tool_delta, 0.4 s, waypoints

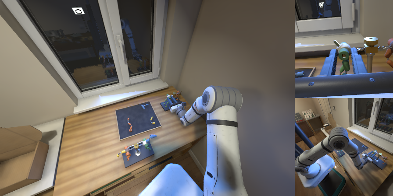R 192 611 562, -38 -1 93, 93 -1 38, 27. Base. Head 52 47. Camera 1547, 0 73 68, 100 0 0

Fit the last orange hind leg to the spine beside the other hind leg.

R500500496500500500502 B500500500 E500500
